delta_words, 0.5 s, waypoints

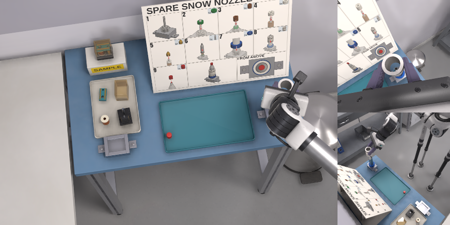R 256 1410 595, 17 72 67, 97 0 -25, 41. Camera 2465, -4 94 35, 100 4 0

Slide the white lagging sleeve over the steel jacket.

R down 52 tipaway 0 close 6
